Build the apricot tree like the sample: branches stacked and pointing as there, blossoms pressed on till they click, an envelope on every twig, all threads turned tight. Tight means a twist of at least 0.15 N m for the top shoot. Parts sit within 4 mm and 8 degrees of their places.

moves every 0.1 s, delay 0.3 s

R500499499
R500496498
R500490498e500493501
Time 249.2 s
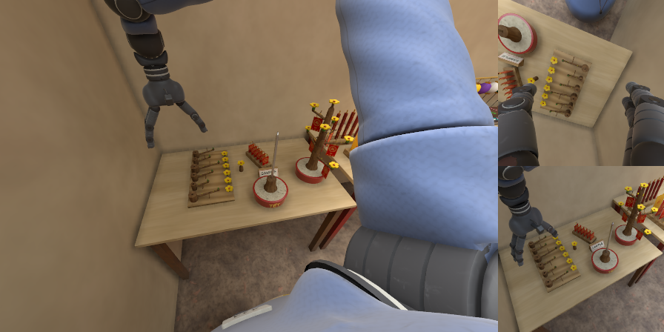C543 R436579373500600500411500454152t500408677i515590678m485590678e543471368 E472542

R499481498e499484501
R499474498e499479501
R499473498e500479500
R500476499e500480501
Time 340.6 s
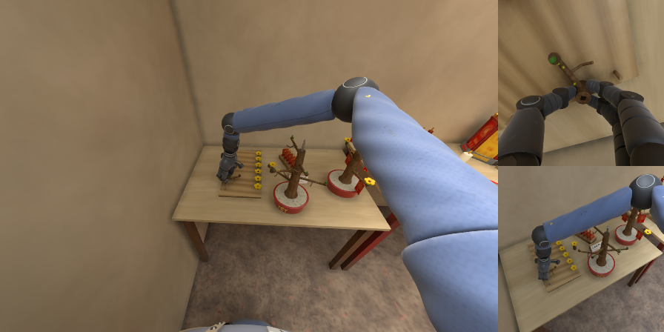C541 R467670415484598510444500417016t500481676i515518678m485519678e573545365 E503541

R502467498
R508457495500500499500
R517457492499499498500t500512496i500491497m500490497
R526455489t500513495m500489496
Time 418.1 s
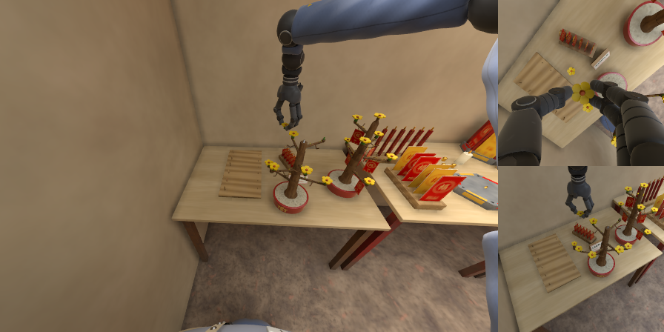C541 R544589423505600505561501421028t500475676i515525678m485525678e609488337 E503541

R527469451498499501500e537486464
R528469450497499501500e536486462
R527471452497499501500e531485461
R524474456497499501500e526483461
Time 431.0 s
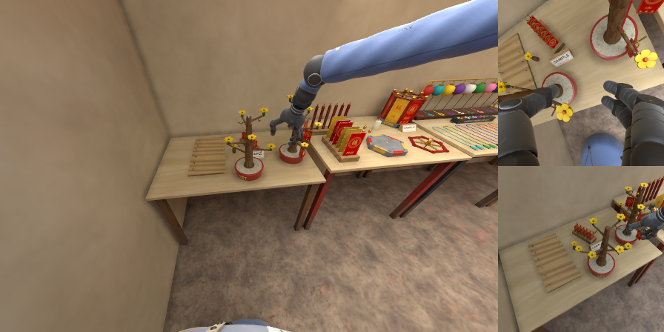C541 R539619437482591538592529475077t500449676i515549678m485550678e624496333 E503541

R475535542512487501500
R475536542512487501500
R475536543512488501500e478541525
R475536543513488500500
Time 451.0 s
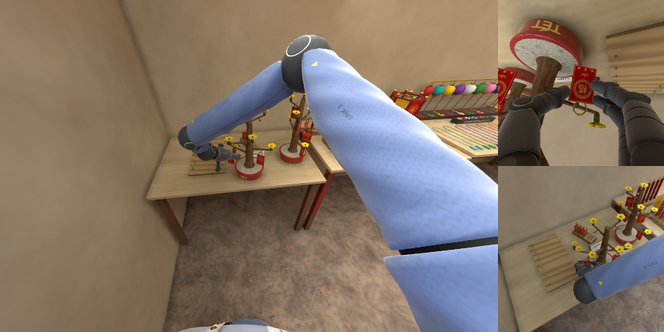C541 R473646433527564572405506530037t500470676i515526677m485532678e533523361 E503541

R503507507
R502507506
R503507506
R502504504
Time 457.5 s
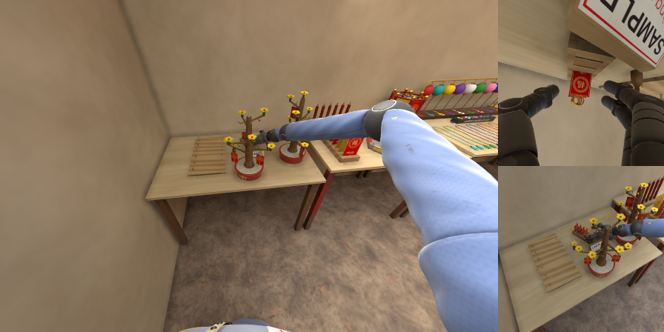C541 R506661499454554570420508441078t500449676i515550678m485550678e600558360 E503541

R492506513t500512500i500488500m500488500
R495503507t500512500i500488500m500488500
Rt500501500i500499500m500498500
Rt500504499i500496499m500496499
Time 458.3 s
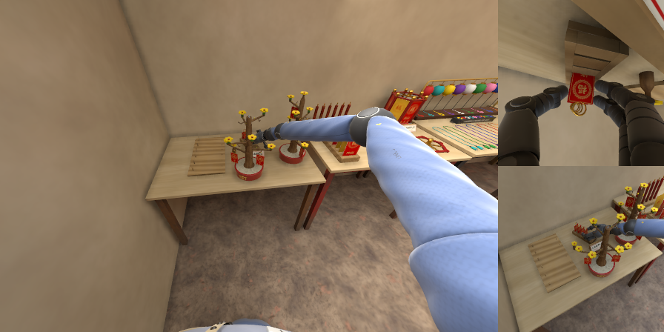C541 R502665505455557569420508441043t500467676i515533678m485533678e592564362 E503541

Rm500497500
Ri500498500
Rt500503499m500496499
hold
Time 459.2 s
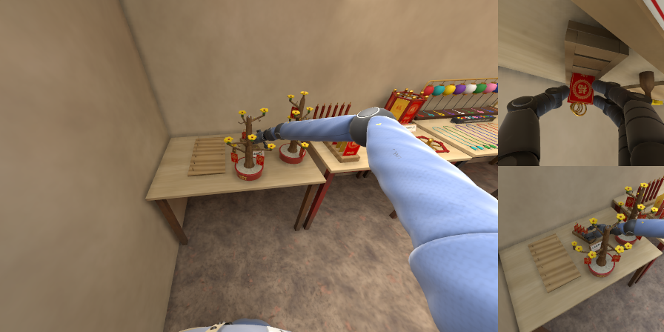C541 R502663504455557569420508441039t500469676i515528677m485531678e593563361 E503541

R510462475511498507500e544491486
R513460467514497509500e553498479
R515457461514497510500e554499476
R514454460512497510500e551496474
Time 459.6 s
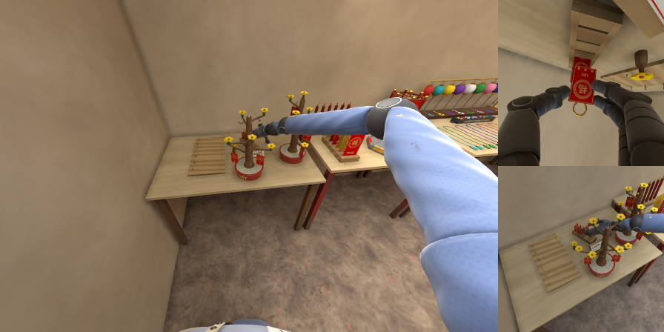C541 R504647499451548573420509441038t500469676i515528677m485532678e606555358 E503541

R513456459508497508500e545495475
R513455458505497508500e544490473
R513459454504497508500e542494472
R514465451505498509500e543500469
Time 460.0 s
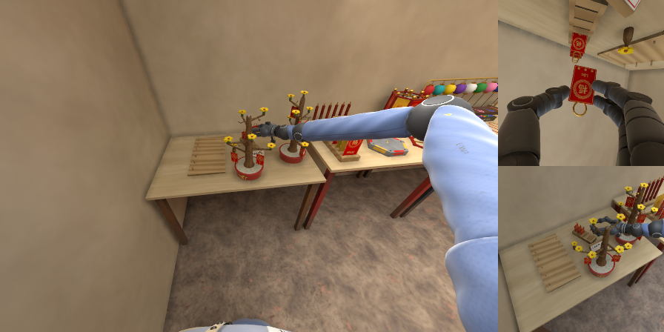C541 R510628482444530578420508440038t500469676i515528677m485532678e627551347 E503541

R514472448504499509500e540503469
R511477445502499508500e537502469
R506486442498499505500e533500470
R502497440494499503500e529496472
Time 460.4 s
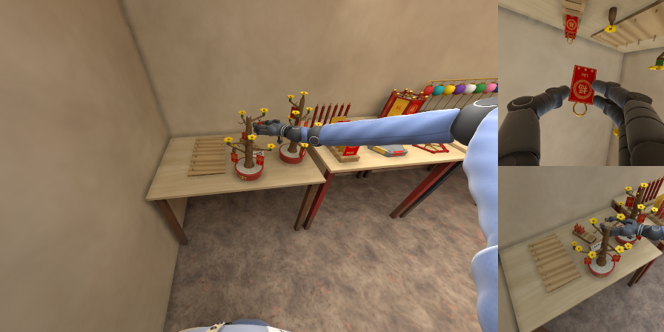C541 R516613463440519578421502439038t500469676i515528677m485532678e645548334 E503541

R499503439490499501500e525491474
R498507438488499500500e522491475
R497508437487499500500e520490476
R497510438487500499500e515487480
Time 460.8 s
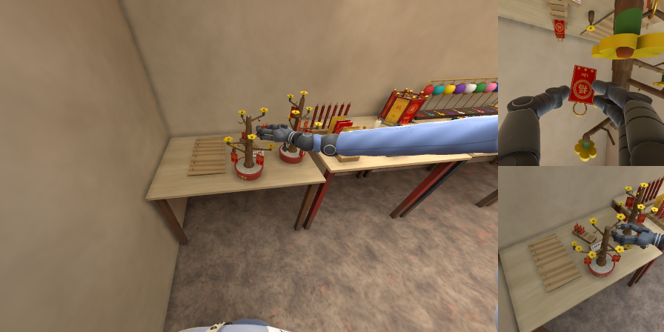C541 R518611438439521577421494439038t500469676i515528677m485532678e657545323 E503541

R492512443489501495500
R486515451491501491500
R474518468495501486500e475478524
R464517486499501482500e454471543
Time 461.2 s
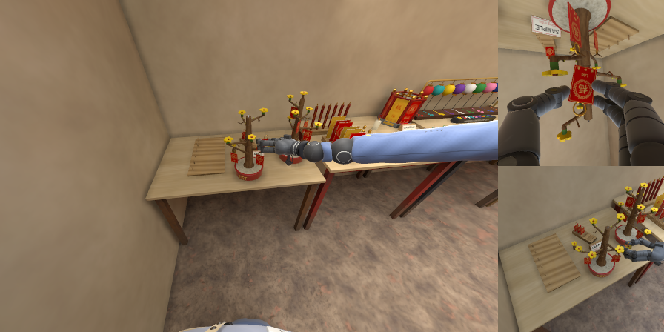C541 R517615413441535573420485442038t500469676i515528677m485532678e663540315 E503541

R455514502500499482500e442468550
R455508513500498486500e439472546
R463504518500498491500
R472503517500498495500
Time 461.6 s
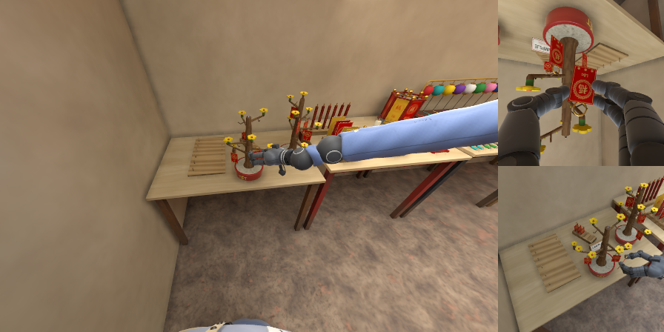C541 R504622405450549572418501442038t500469676i515528677m485532678e647530330 E503541

R483506515
R489507513
R494504508
hold
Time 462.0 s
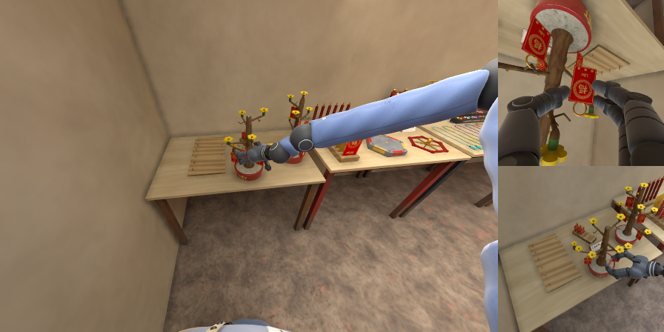C541 R493625412453553570420508440038t500469676i515528677m485532678e632526341 E503541

hold
hold
R496499505499500498500e491494504
R493500512498501497500e483490508
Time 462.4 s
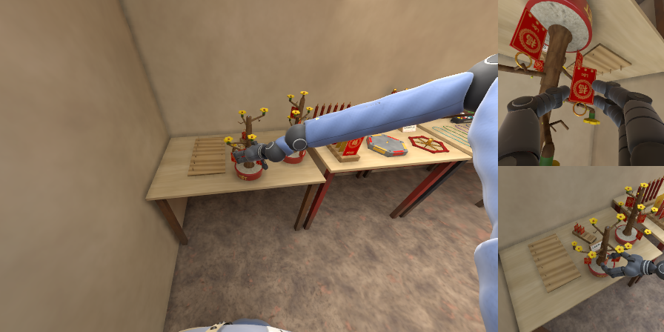C541 R491627415453553570420508440038t500469676i515528677m485532678e631527342 E503541

R491501513498501497500
R493503511498500498500
R495505508499500499500
R496506507
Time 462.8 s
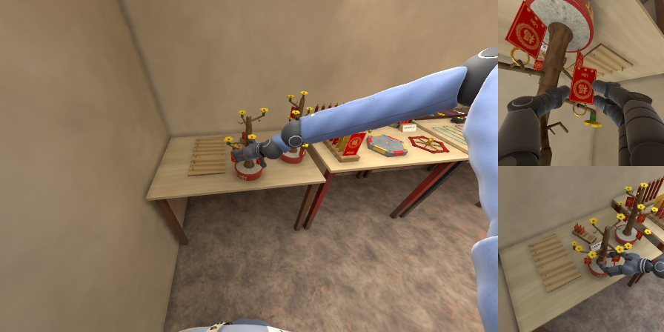C541 R489627419455556570420509441038t500469676i515528677m485532678e625524344 E503541

R496507506
R495507505
R496504503
hold
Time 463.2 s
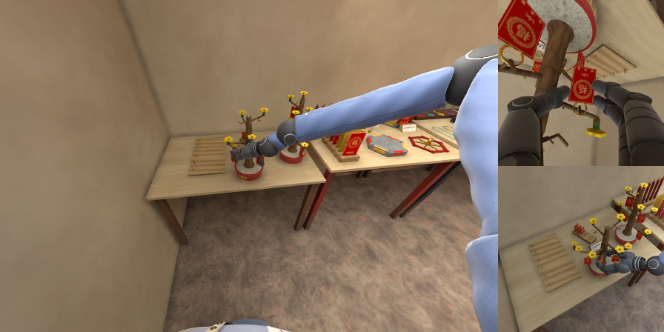C541 R488630422455557569420509441038t500469676i515528677m485532678e623526346 E503541

hold
hold
Rt500502500m500497500
R499498499t500501500m500499500
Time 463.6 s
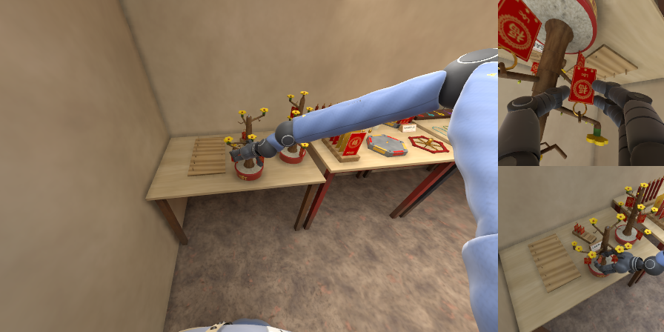C541 R487632423455557569420509441038t500469676i515528677m485532678e622527347 E503541

Rt500499500i500501500m500501500
Rt500498500i500503500m500502500
Rt500496500i500504500m500503500
Rt500497500
Rt500497500i500503500m500501500
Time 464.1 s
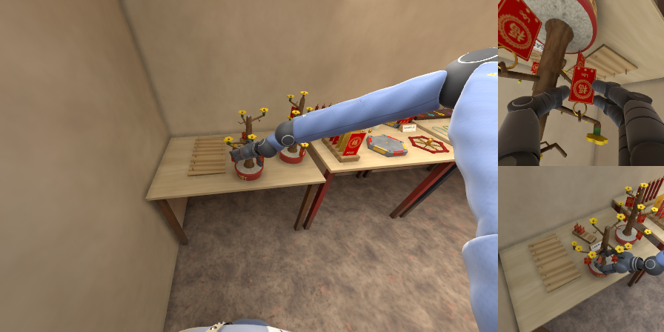C541 R487631423455557569420509441040t500468676i515529677m485533678e622527347 E503541

Ri500503501
R500498498
R503496492
R507493485i500501500e510494493
R511490477498500498500
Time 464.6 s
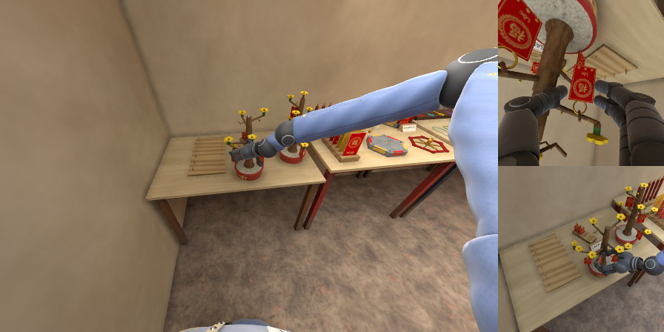C541 R487631423455557569420509441048t500464676i515534678m485535678e622527347 E503541

R513487470494500496500
R515485462490500493500e503465487
R517482454485500490500e494452486
R517479450482500488500e488445484
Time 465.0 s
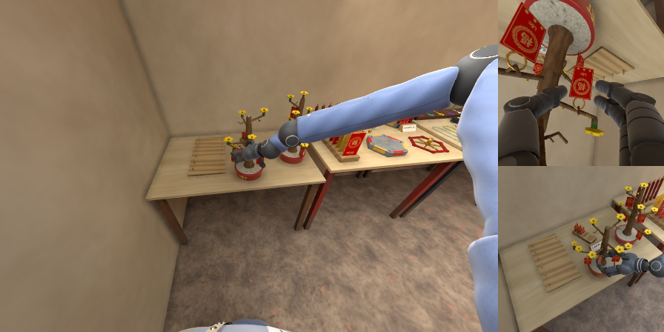C541 R491629416456559568420509440048t500464676i515535678m485535678e626522343 E503541

R516477452482500488500e487446483
R513471463488501491500
R508463477496501496500
R501456495506500503500
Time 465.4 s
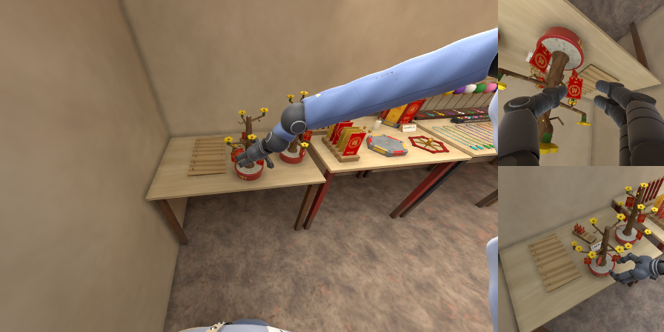C541 R498622397464576554422507438049t500464676i515535678m485535678e623500337 E503541

R496448508514500509500e529497478
R493445516519500513500e533506479
R492446517520500513500e532513483
R494465511513500509500e523514490
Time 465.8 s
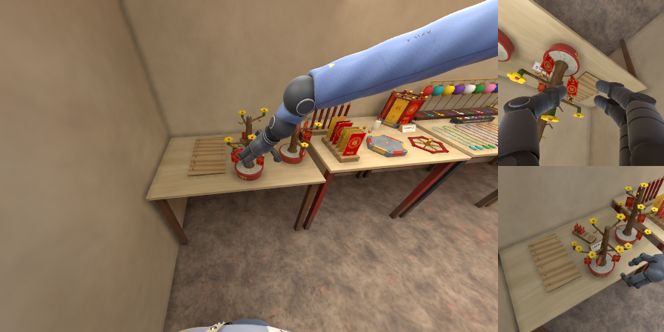C541 R501609389467578552422508438049t500464676i515535678m485535678e626493330 E503541

Re512510496
hold
hold
R499498499
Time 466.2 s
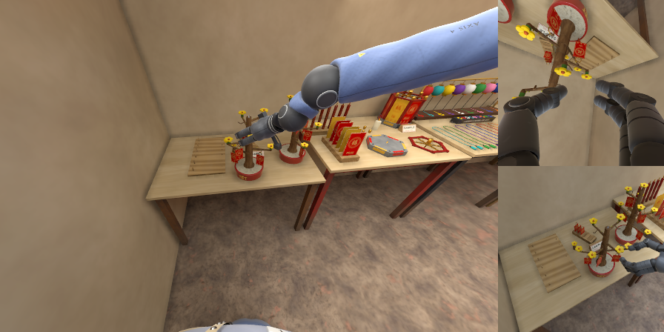C541 R498588396455557569420509441049t500464676i515535678m485535678e636494323 E503541

hold
hold
hold
hold
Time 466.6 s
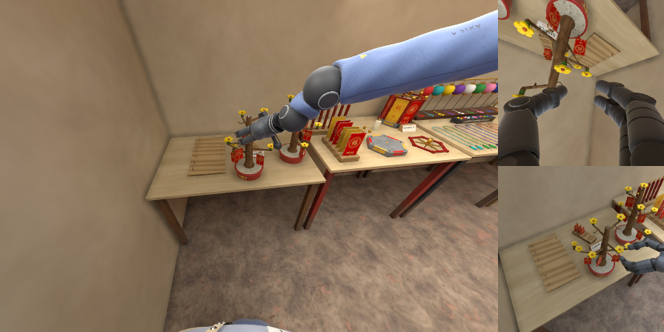C541 R498588396455557569420509440049t500464676i515535678m485535678e637495323 E503541

R498498499 B502501501
B508503503
B517506507
B526509511
B534512515
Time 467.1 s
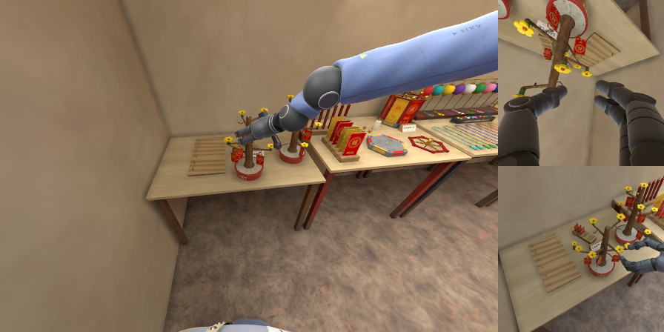C541 R498587396455557569420509440049t500464676i515535678m485535678e636495325 E503541

B542515518
B547517520
B550519522
B551519523
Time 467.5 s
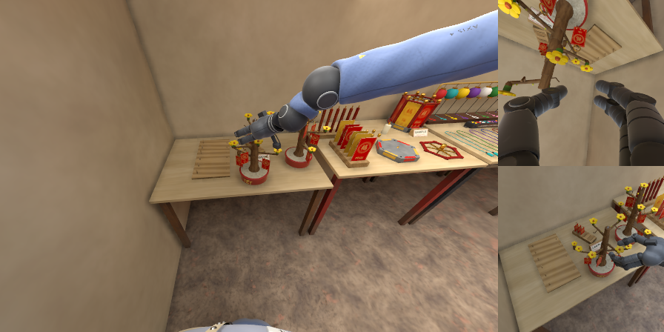C541 R498588397455557569420509440049t500464676i515535678m485535678e635495328 E503541

B552519523
B550518522
B546517520
B540515518
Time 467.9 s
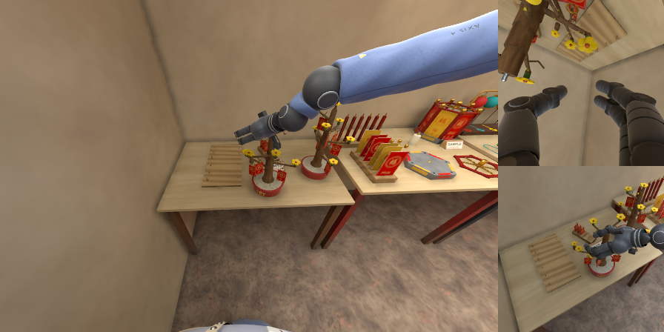C541 R498588396455557569420509440049t500464676i515535678m485535678e635495327 E503541

B533512515
B526509512
B518506508
hold
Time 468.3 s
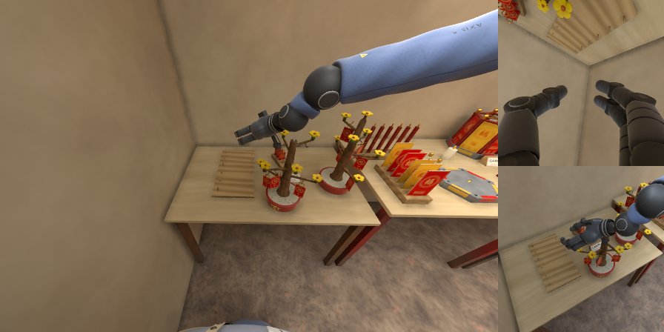C541 R498588395455557569420509440049t500464676i515535678m485535678e636494324 E503541

hold
hold
hold
hold
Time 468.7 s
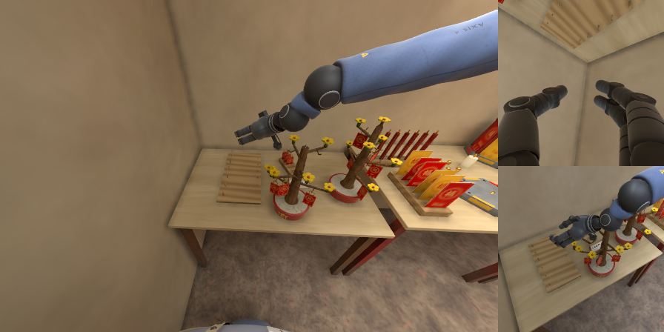C541 R498588395455557569420509440049t500464676i515535678m485535678e637494322 E503541

R498501501
hold
hold
hold
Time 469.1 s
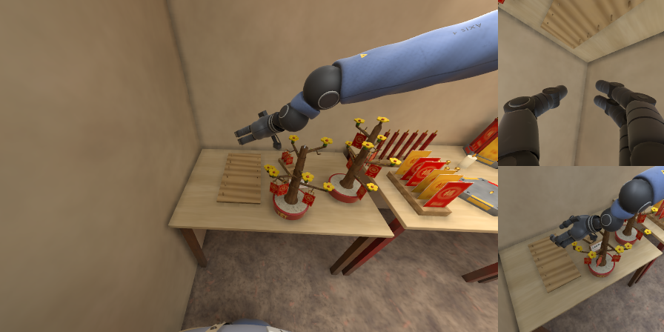C541 R498588396455557569420509440049t500464676i515535678m485535678e637495323 E503541

hold
hold
E493498
E474493
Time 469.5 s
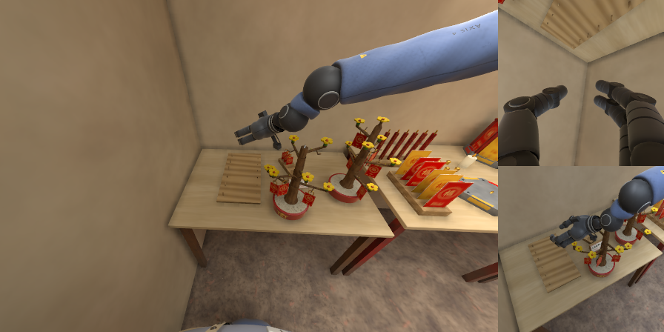C541 R498588396455557569420509440049t500464676i515535678m485535678e637495323 E503541

E450486
E439483
E449486
hold
hold
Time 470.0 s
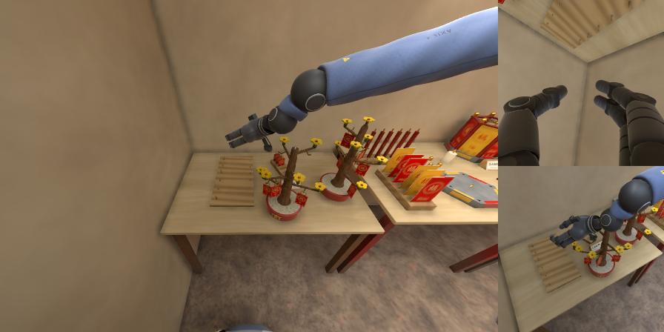C540 R484588395449557565426509434049t500464676i515535678m485535678e628495335 E498540

hold
hold
hold
hold
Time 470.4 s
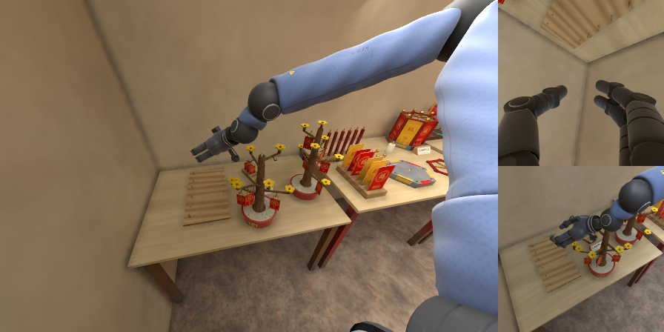C537 R454590390439557555438509422049t500464676i515535678m485535678e607496355 E488537

R507497519502492486500t500498500i500502500m500501500
R515495540504484473500t500490500i500510500m500510500e498479489
R519493550503479468500t500485500i500514500m500514500e490474489
R519494549502477468500t500488500e480475494
R519494549501476470500e471477498
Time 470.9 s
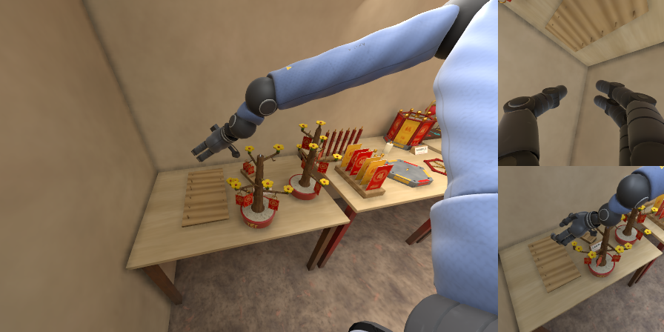C537 R456589395442563552446519418051t500463676i515536678m485536678e606495355 E488537

R519498546501475472500e464479501
R520507540502473475500e467489504
R522518533505471479500e480508512
R525532526508470483500e495521515
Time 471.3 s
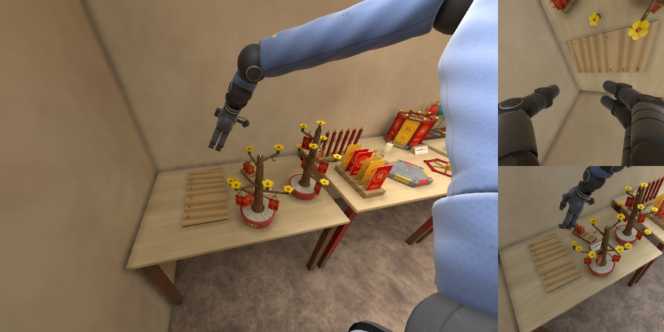C537 R466589418462586534497536407077t500449677i515549678m485549678e595482351 E488537

R526542520511469486500e508531517
R527549516512468487500e514538518
R527550515513468488500e519541516
R526551515513468488500e519540514
